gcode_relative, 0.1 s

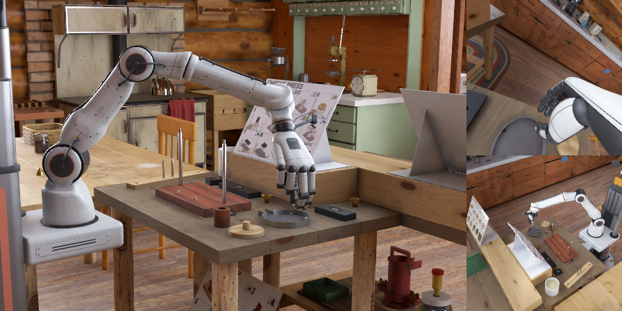R 546 -461 82, 4 13 -99, -30 -94 -14, 24, tips 21 44 176, 33 89 178, 9 89 178, -14 57 94, -31 55 85. Base. Camera -737 -1873 567, 59 79 -18, 80 -60 0

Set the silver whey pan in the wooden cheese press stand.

G91 G1 X-0.7 Y-0.8 Z-7.1 A0.0 B0.0 C0.0 S24.0
